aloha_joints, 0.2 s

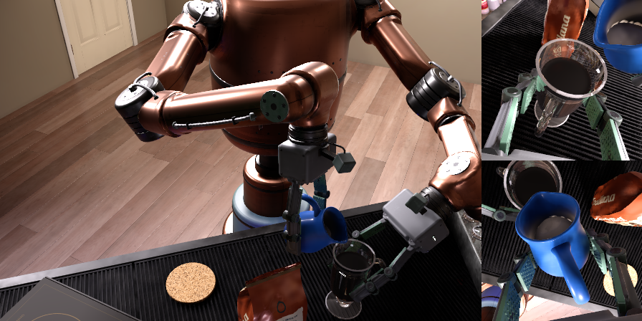R joints 72 47 -40 78 -113 104 4, 662 -203 157, 22 -3 -98, 53 -84 14, 72. L joints 73 16 -50 35 -68 62 -72, 730 -145 95, 7 -81 -59, -100 -9 0, 65. Torso joints 490. Camera 1168 -486 737, -77 24 -59, 31 95 -1
[1.269, 0.283, -0.865, 0.608, -1.190, 1.091, -1.253, 0.47, 1.249, 0.815, -0.691, 1.362, -1.979, 1.816, 0.063, 0.52, 0.490]

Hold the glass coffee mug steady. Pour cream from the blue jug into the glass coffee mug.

[1.269, 0.282, -0.865, 0.605, -1.190, 1.091, -1.255, 0.44, 1.370, 0.772, -0.824, 1.214, -1.932, 1.876, 0.022, 0.45, 0.491]
